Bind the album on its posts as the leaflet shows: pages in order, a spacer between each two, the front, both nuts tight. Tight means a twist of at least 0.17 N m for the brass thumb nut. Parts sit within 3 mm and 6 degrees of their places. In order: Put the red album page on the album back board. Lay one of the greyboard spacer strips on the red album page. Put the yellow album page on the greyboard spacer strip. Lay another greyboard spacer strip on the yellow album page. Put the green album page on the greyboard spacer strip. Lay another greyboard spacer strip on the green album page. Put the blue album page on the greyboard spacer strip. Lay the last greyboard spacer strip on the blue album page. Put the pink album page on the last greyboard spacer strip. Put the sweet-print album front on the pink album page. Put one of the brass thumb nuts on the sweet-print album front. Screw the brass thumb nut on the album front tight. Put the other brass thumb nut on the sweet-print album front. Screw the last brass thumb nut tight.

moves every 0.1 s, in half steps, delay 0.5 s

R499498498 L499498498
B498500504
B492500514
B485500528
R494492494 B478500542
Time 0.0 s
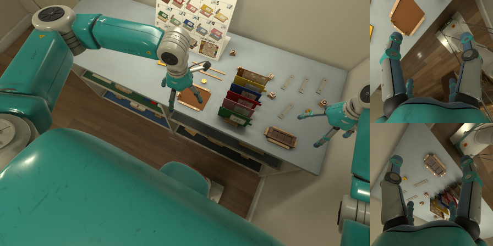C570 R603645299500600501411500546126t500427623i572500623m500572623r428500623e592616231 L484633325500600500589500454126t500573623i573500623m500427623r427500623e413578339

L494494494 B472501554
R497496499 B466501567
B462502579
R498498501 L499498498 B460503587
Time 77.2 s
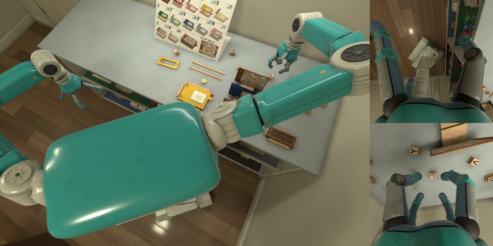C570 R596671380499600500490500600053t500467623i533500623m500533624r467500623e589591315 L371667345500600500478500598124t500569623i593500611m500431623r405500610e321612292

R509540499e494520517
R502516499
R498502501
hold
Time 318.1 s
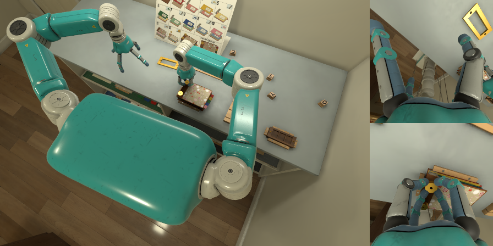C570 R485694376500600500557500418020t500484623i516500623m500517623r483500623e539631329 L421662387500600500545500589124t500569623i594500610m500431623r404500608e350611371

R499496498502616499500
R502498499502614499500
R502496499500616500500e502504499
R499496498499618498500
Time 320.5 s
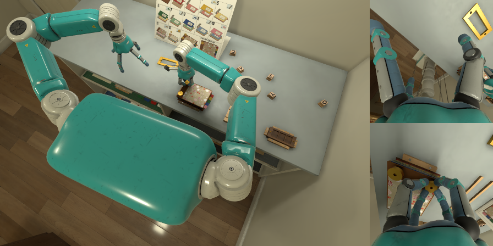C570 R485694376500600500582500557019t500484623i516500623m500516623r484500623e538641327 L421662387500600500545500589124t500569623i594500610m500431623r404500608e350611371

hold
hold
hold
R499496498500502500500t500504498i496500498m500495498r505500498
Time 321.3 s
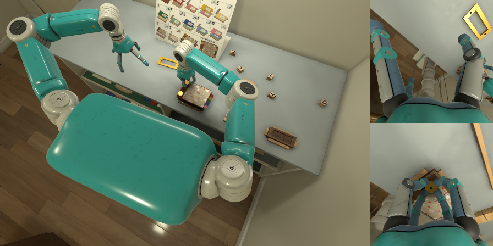C570 R485694376500600499594500465019t500484623i516500623m500516623r484500623e538644326 L421662387500600500545500589124t500569623i594500610m500431623r404500608e350611371

R499496498501392502500t500497500
R500496500499390503500m500503500r497500500
R499496498498390501500
R499498498500390500500e502482503
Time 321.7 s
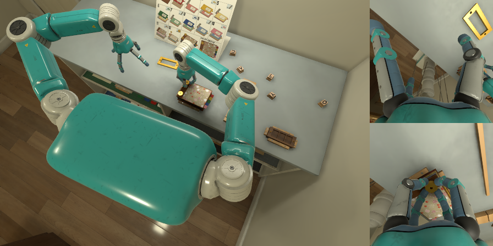C570 R485694376500600499600500495024t500482624i518500623m500518624r481500624e538643327 L421662387500600500545500589124t500569623i594500610m500431623r404500608e350611371

R499498498501390502500r500500499
R502496499501390502500
R499498498498390501500
R499498498500390500500m500499499
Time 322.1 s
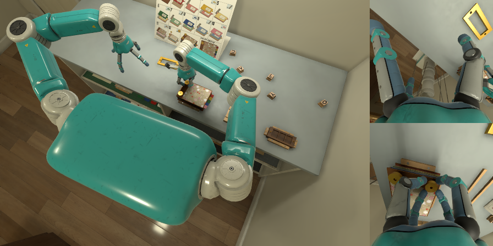C570 R485694376500600499572500569030t500479624i521500623m500522624r478500624e538640327 L421662387500600500545500589124t500569623i594500610m500431623r404500608e350611371

R499498498500390500500
R502496499498388501500e500484504
R500496500498390501500
R499496498501392502500
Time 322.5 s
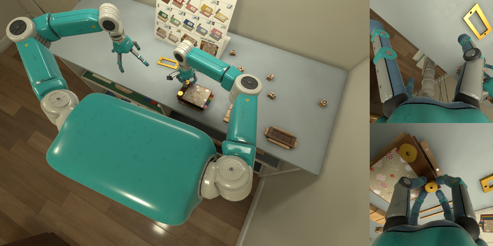C570 R485694376500600500510500599030t500479624i521500623m500522624r478500623e539638328 L421662387500600500545500589124t500569623i594500610m500431623r404500608e350611371

R499498498501390502500
R499498498500390500500
R499498498500390500500
R499496498498390501500e499486503
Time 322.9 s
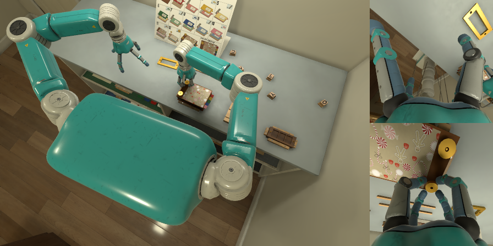C570 R485694376500600499427501569029t500479624i521500623m500521623r478500623e539635329 L421662387500600500545500589124t500569623i594500610m500431623r404500608e350611371

R501496497498390501500
R502496499501390502500
R499498498501388502500
R499498498500390500500
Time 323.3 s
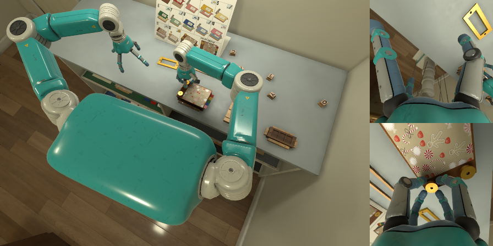C570 R485694376500600500400500505029t500479624i521500623m500521623r478500623e539634329 L421662387500600500545500589124t500569623i594500610m500431623r404500608e350611371

R499498498500390500500
R500496500498390501500
R500496500498390501500e498490501
R499498498501390502500
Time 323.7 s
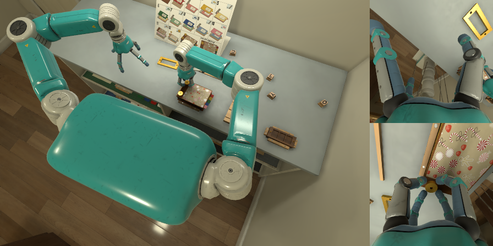C570 R485694376500600500435500424029t500479624i521500623m500521623r478500623e540632329 L421662387500600500545500589124t500569623i594500610m500431623r404500608e350611371

R501498497501398502500t500505499i496500500m500497500r503500500
R501498497500434500500t500506499i495500500m500496500r504500500
Rt500506500i495500500m500496500r504500500
Rt500499500i495500500m500496500r504500500
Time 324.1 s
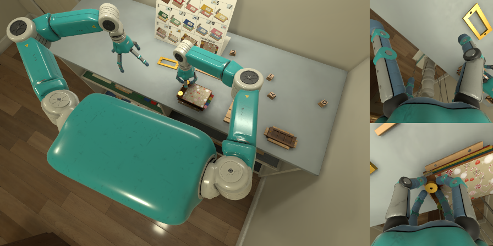C570 R485694376500600499501499400029t500479624i521500623m500521623r478500623e539632329 L421662387500600500545500589124t500569623i594500610m500431623r404500608e350611371

R499496498t500499500i495500500m500495500r505500500
Rt500503499i497500499m500498499r502500499
Rt500507498i493500496m500494497r507500497
Rt500510496i488500493m500489494r512500494
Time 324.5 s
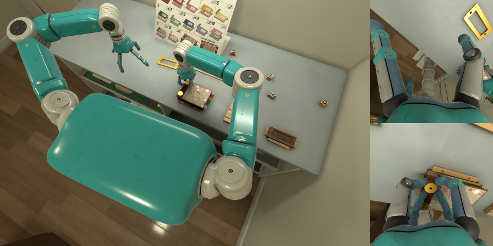C570 R485694376501600500557499418022t500483623i517500623m500518623r481500623e539631329 L421662387500600500545500589124t500569623i594500610m500431623r404500608e350611371

R499498498500508500500t500510495i486500492m500487493r514500493
R499496498500546500500i487500493
R499496498500590500500r512500494e500500500
R499496498500610500500
R499496498502616499500
R499496498501616497500
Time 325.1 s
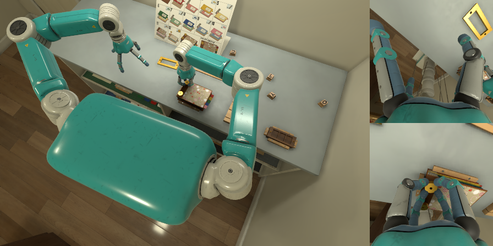C570 R485694376501600500556499417019t500484623i515500623m500517623r483500623e539631329 L421662387500600500545500589124t500569623i594500610m500431623r404500608e350611371

R499496498501616497500
R499496498502616499500e500502500
R499496498500616500500
R500496500500618500500
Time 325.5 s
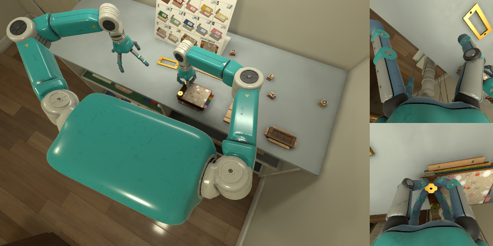C570 R485694376500600499506499400019t500484623i515500623m500516622r483500623e539631329 L421662387500600500545500589124t500569623i594500610m500431623r404500608e350611371

R500496500499616498500
R502496499501616497500e500502500
R502496499501616497500i487501493m500488494r512501494
R502496499502616499500i487501493r512501494
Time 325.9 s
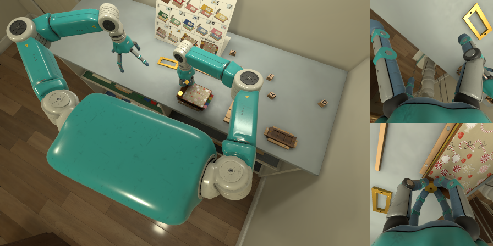C570 R485694376500600500421500438019t500484623i515500623m500516622r483500623e539633329 L421662387500600500545500589124t500569623i594500610m500431623r404500608e350611371

R502496499502616499500i487502494r512502494
R502496499499618498500t500510495i487502494r512502494
R502496499499616498500i487502494r512502495e497506499
R502496499501616497500i487502493r511502494
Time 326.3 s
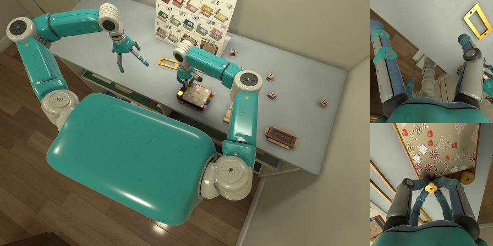C570 R485694376500600499400500508019t500484623i515500623m500516622r483500623e539634329 L421662387500600500545500589124t500569623i594500610m500431623r404500608e350611371

R502496499502616499500i487502493r511502494
R502498499502616499500i487502493r511502494
R502498499501616497500i488502494r512502495e499508498
R500496500499616498500i488502494r512502495
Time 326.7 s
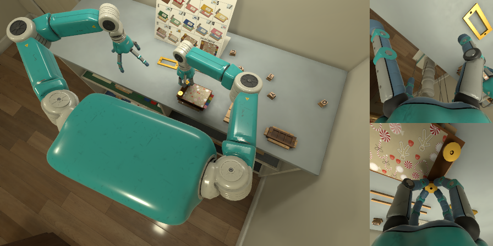C570 R485694376500600499450501587019t500484623i515500623m500516622r483500622e539636328 L421662387500600500545500589124t500569623i594500610m500431623r404500608e350611371

R500496500500616500500i488502494r512502494
R499496498502616499500i488502494r512502494
R499496498501616497500i488502494r512502494
R499496498502616499500i488502494r512502494e500512496
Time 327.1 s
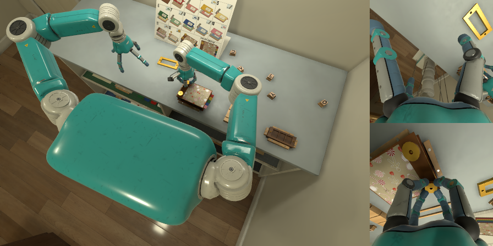C570 R485694376500600500532500595019t500484623i515500623m500516622r483500622e539639328 L421662387500600500545500589124t500569623i594500610m500431623r404500608e350611371

R499496498502610499500i488503494r512502494
R499496498500582500500i488503494r512503494
R499496498500550500500i488503494r512503494
R499496498500524500500i488503494r512503494
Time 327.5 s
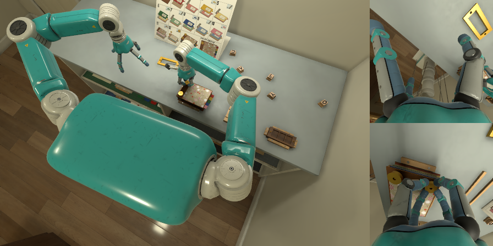C570 R485694376500600499593500538019t500484623i515500623m500516622r483500623e538642327 L421662387500600500545500589124t500569623i594500610m500431623r404500608e350611371

Ri488503494r512503494
Ri488503494r512503494
Ri488503494r512503494
Rt500508497i491502496m500490496r509502496
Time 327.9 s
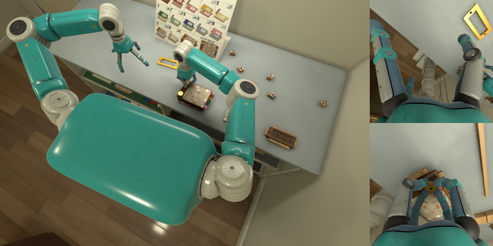C570 R485694376500600499595500470019t500484623i515500623m500516622r483500623e538644326 L421662387500600500545500589124t500569623i594500610m500431623r404500608e350611371

Rt500503499i497501499m500497499r503501499
R499496498500494500500t500499500i501500500m500501500r499500500
R499496498500456500500t500498500i502500500m500502500r498500500
R499496498500416500500t500497500i503500500m500503500r497500500e503482505
R501496497500394500500t500497500r497500500
R501498497500392500500t500498499i502500499m500502499
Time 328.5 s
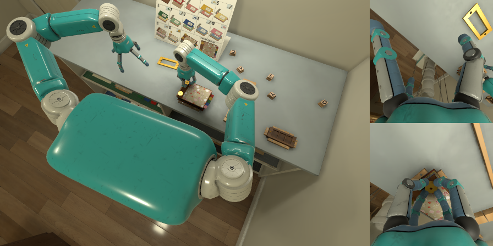C570 R485694376500600500593500464019t500484623i515500623m500517623r483500623e538645326 L421662387500600500545500589124t500569623i594500610m500431623r404500608e350611371

R499498498501390502500i502500500m500500499r500500499
R499498498499390503500t500499500i502500500m500501500r500500499
R499496498498390501500t500499500i502500500r500500501e502482503
R500496500500390500500r499500501
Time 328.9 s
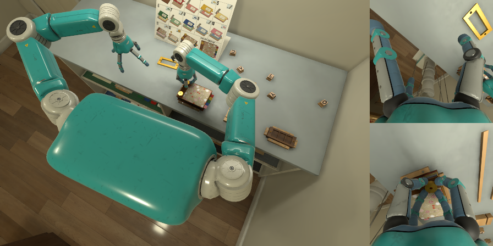C570 R485694376500600500600500505025t500481624i518500623m500519623r480500623e538643327 L421662387500600500545500589124t500569623i594500610m500431623r404500608e350611371

R500496500500390500500t500499500i501500500
R501498497498390501500
R501498497499390503500
R499498498499388503500
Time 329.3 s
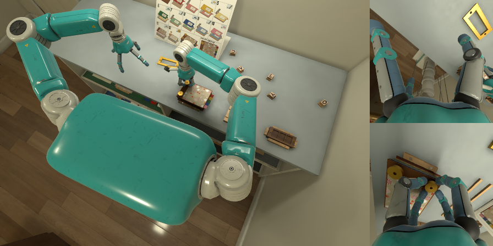C570 R485694376500600499557501582028t500479623i520500623m500521622r479500622e539639328 L421662387500600500545500589124t500569623i594500610m500431623r404500608e350611371

R497496499500388500500m500501501e499486503
R497496499500390500500
R499498498500392500500
R502498499499390503500
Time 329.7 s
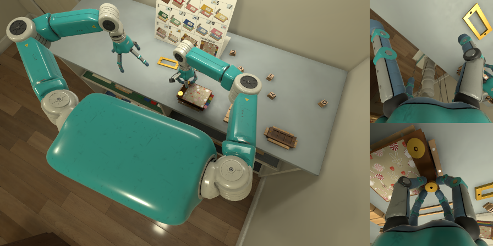C570 R485694376500600499480501598029t500478623i521500623m500521623r478500623e539637328 L421662387500600500545500589124t500569623i594500610m500431623r404500608e350611371

R501496497499390503500e503490501
R499496498500390500500
R499496498500390500500
R499498498500390500500
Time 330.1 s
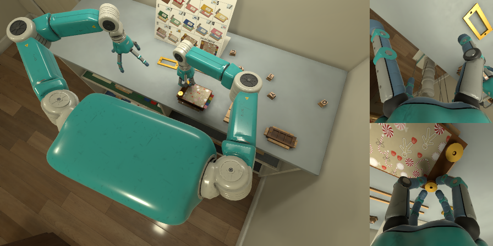C570 R485694376501600500415501553030t500478623i521500623m500522623r478500623e539635329 L421662387500600500545500589124t500569623i594500610m500431623r404500608e350611371

R500498500501390502500
R499498498499390503500e501490502
R501498497498388501500
R502496499500390500500
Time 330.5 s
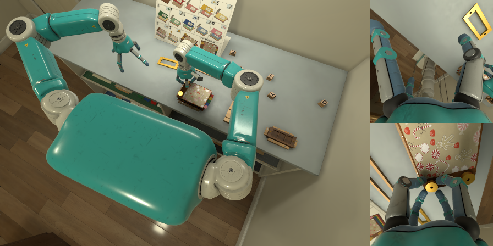C570 R485694376500600499403500475030t500478623i521500623m500522624r478500623e539633329 L421662387500600500545500589124t500569623i594500610m500431623r404500608e350611371

R500498500501390502500
R499496498501390502500
R499498498500390500500
R499498498500396500500t500504501i497500501m500495500r504500500e500494500
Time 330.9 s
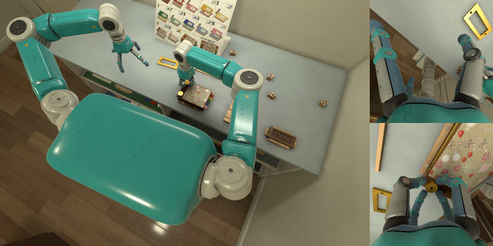C570 R485694376500600499443499418030t500478623i521500623m500522624r478500623e539632329 L421662387500600500545500589124t500569623i594500610m500431623r404500608e350611371

R499498498498434501500t500504500i496500500m500494500r505500500
Rt500505500i495500500m500494500r505500500
R499496498500496500500t500506500i494500500m500494500r506500500
Rt500503500i495500500m500499499r501500499
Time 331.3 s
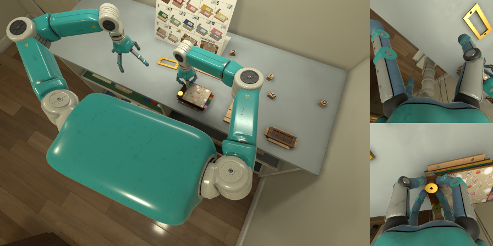C570 R485694376500600500530500405030t500478623i521500623m500522624r478500623e539631329 L421662387500600500545500589124t500569623i594500610m500431623r404500608e350611371

Rt500502499i496500498m500494497r505500498
Rt500506496i491500495m500488494r510500495
Rt500507496i491500495m500487494r512500495
R499496498500508500500r511500495
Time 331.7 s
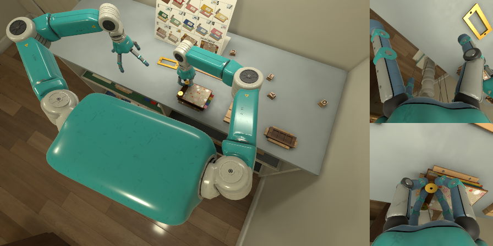C570 R485694376500600499557499418022t500483624i517500624m500518625r482500624e539631329 L421662387500600500545500589124t500569623i594500610m500431623r404500608e350611371

R499496498500548500500t500506497
R499496498502590499500
R499496498502612499500i491500495e502502499
R499496498502614499500
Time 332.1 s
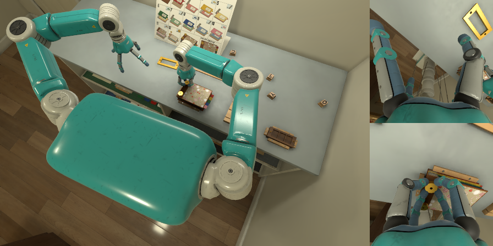C570 R485694376500600499557499418020t500484623i516500623m500517624r483500623e539630329 L421662387500600500545500589124t500569623i594500610m500431623r404500608e350611371

R500496500501614497500t500507497i490500495r511500495
R499496498499616498500e498500501
R499496498500618500500m500488494
R500496500502616499500m500487494
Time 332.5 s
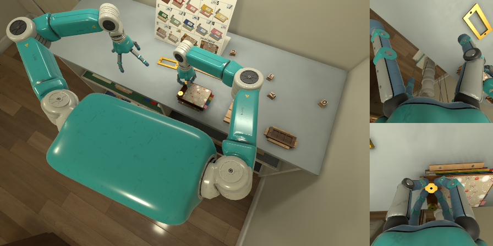C570 R485694376500600500505500400020t500484623i516500623m500517623r483500623e539631329 L421662387500600500545500589124t500569623i594500610m500431623r404500608e350611371

R502496499501616497500t500508496i489500495r512500494
R499496498501616497500
R500496500500616500500t500509496i488500494m500485493r514500494
R500496500500616500500i487500494r513500494e501506497
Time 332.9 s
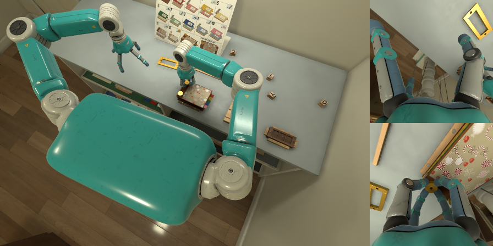C570 R485694376500600499428500431019t500484623i516500623m500517623r483500623e539632329 L421662387500600500545500589124t500569623i594500610m500431623r404500608e350611371

R500496500501616497500
R499496498501616497500
R501496497502618499500
R502496499500618500500e502506499
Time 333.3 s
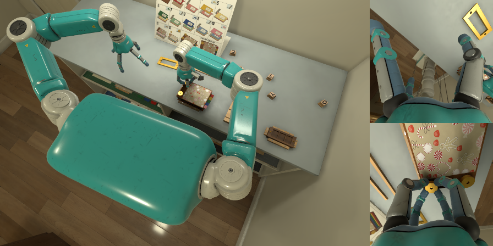C570 R485694376500600500400500498019t500484623i516500623m500516623r484500623e539634329 L421662387500600500545500589124t500569623i594500610m500431623r404500608e350611371

R500496500499616498500
R499496498501616497500
R499496498502614499500
R501496497502616499500
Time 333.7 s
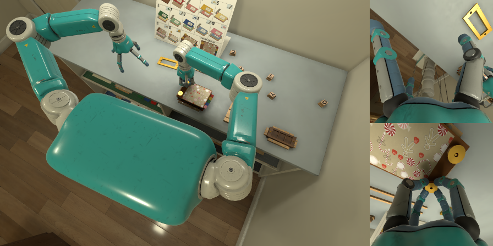C570 R485694376500600500441500581019t500484623i516500623m500516623r484500623e539636328 L421662387500600500545500589124t500569623i594500610m500431623r404500608e350611371

R501496497500618500500e500506500
R499496498500616500500
R500496500501616497500
R499496498501616497500
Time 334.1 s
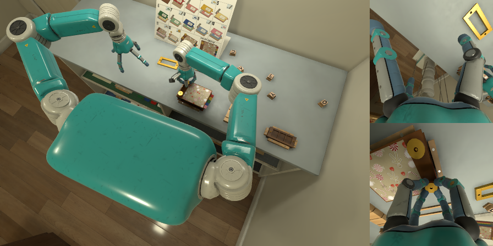C570 R485694376500600500522500598019t500484623i516500623m500516623r484500623e539638328 L421662387500600500545500589124t500569623i594500610m500431623r404500608e350611371

R499496498502616499500
R499496498502610499500
R499496498500584500500
R499496498500548500500e500502500
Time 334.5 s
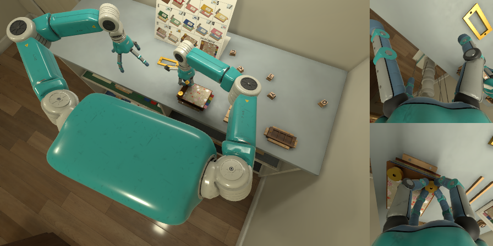C570 R485694376500600499588500548019t500484623i516500623m500516623r484500623e539640327 L421662387500600500545500589124t500569623i594500610m500431623r404500608e350611371

R499496498500522500500
Rt500509495m500487494
hold
hold
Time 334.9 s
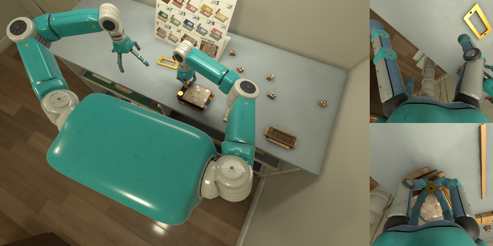C570 R485694376500600500596500474019t500484623i516500623m500516623r484500623e538644327 L421662387500600500545500589124t500569623i594500610m500431623r404500608e350611371

Rt500505498i494500497m500493497r507500497
R499496498500494500500t500500501i499500500m500499500r501500500
R499496498500458500500t500498500i501500500m500501500r499500500
R499496498500416500500t500497500i503500500m500502500r497500500
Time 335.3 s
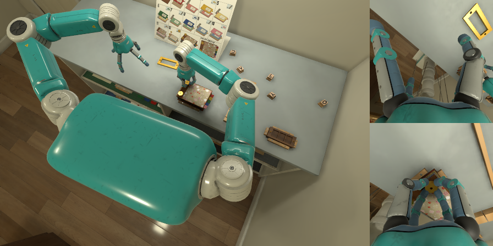C570 R485694376500600499593500464019t500484623i516500623m500516623r484500623e538644327 L421662387500600500545500589124t500569623i594500610m500431623r404500608e350611371

R499498498500394500500t500496499i503500499m500503499r496500499
R499498498501388502500i503500499m500503499
R501496497499388503500i502500500m500503500e505482504
R502496499498390501500m500502500
R500498500500390500500
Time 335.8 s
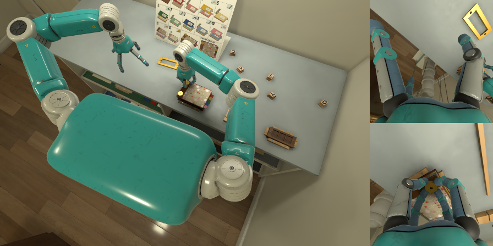C570 R485694376500600499599500485023t500482624i518500623m500518624r482500624e538643327 L421662387500600500545500589124t500569623i594500610m500431623r404500608e350611371

R499498498501390502500i501500500
R499496498499390503500
R501498497498390501500e502484503
R499498498500390500500
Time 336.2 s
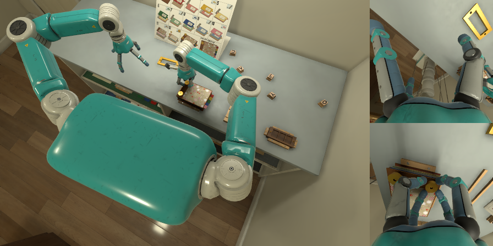C570 R485694376500600499579500561029t500479623i521500623m500521623r479500623e539640327 L421662387500600500545500589124t500569623i594500610m500431623r404500608e350611371

R500496500501390502500
R499496498500390500500
R499498498500388500500
R499498498498390501500
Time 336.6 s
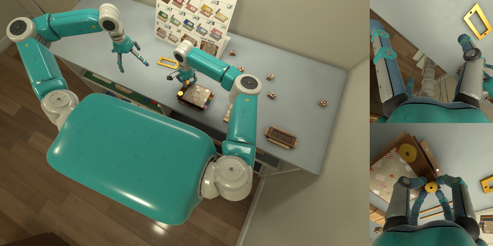C570 R485694376500600499510501599030t500479623i521500623m500522623r478500623e539638328 L421662387500600500545500589124t500569623i594500610m500431623r404500608e350611371

R502496499498390501500e501488502
R500496500501390502500
R499496498501390502500
R499498498500390500500
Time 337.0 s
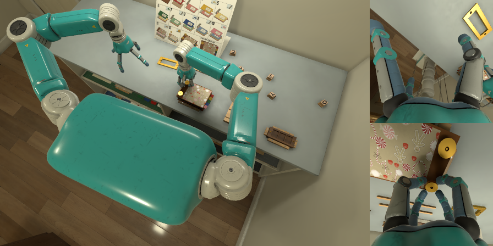C570 R485694376500600500434500575030t500479623i522500623m500522623r478500623e539636328 L421662387500600500545500589124t500569623i594500610m500431623r404500608e350611371

R499498498500390500500
R499498498498390501500e498490501
R501496497498390501500
R500496500501390502500
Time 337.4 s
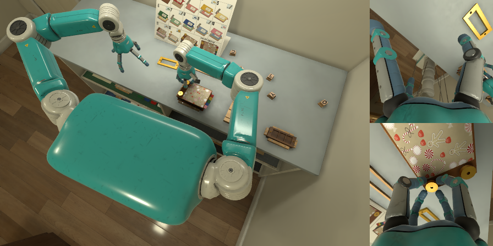C570 R485694376500600500400500494030t500479623i522500623m500522623r478500623e540634329 L421662387500600500545500589124t500569623i594500610m500431623r404500608e350611371

R499498498501390502500
R501498497500390500500
R501498497500390500500
R499496498498390501500e498492501
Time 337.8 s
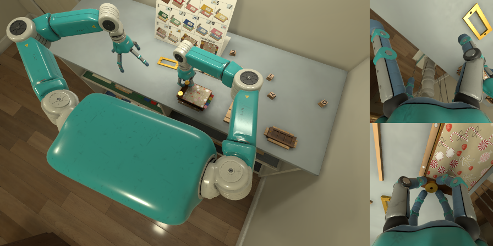C570 R485694376500600499428500430030t500479623i522500623m500522623r478500623e539633329 L421662387500600500545500589124t500569623i594500610m500431623r404500608e350611371

R499496498499398503500t500503500i497500500m500495500r504500500
R499496498501434502500t500504500i496500500
Rt500504500i496500500m500494499r504500500
R500498500500496500500t500504500i496500500m500494499r505500500
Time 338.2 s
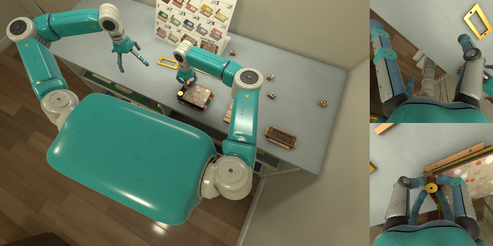C570 R485694376501600500502500400030t500479623i522500623m500522623r478500623e539632329 L421662387500600500545500589124t500569623i594500610m500431623r404500608e350611371

Rt500499500i496500500m500497500r505500500
Ri496500500m500499500r500500499
Rt500503499i497500499m500495498r504500498
Rt500507497i492500496m500490495r509500495
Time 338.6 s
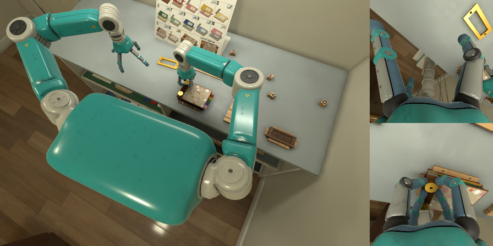C570 R485694376500600500557500418023t500482623i519500623m500518623r481500623e540631329 L421662387500600500545500589124t500569623i594500610m500431623r404500608e350611371

Rt500510496i488500493m500486493r515500493
Rt500508497i490500495m500487494r513500495
R499496498500508500500t500506498i492500496m500490495r510500496
R499496498500548500500
R499498498502590499500e500502500
